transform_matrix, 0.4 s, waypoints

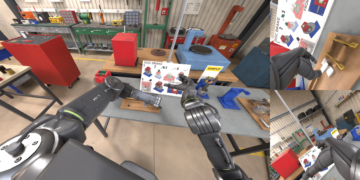R 489 -11 1192, 57 79 -23, 82 -57 9, 81, tips 13 -10 103, 18 89 104, 3 90 105, -11 90 102, -24 88 86. L 598 119 836, 0 44 -90, -100 -9 -5, 14, tips 13 -20 104, 13 -58 105, 5 -37 62, -9 -34 55, -18 -33 50. Base. Camera 129 31 1458, 64 27 -72, 38 -92 0
right matrix: 0.059 0.820 0.569 0.489 0.238 -0.565 0.790 -0.011 0.969 0.089 -0.229 1.192; gripper: 0.081; thumb: 0.013 -0.010 0.103; index: 0.018 0.089 0.104; middle: 0.003 0.090 0.105; ring: -0.011 0.090 0.102; little: -0.024 0.088 0.086
left matrix: 0.098 -0.995 0.003 0.598 -0.894 -0.086 0.440 0.119 -0.438 -0.046 -0.898 0.836; gripper: 0.014; thumb: 0.013 -0.020 0.104; index: 0.013 -0.058 0.105; middle: 0.005 -0.037 0.062; ring: -0.009 -0.034 0.055; little: -0.018 -0.033 0.050
base: 0.000 0.000 0.000

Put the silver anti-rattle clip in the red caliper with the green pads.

right matrix: 0.058 0.820 0.569 0.489 0.238 -0.565 0.790 -0.011 0.969 0.090 -0.228 1.192
left matrix: 0.097 -0.995 0.004 0.599 -0.894 -0.086 0.440 0.118 -0.437 -0.047 -0.898 0.804; thumb: 0.013 -0.021 0.104; middle: 0.005 -0.036 0.062
base: 0.000 0.000 0.001
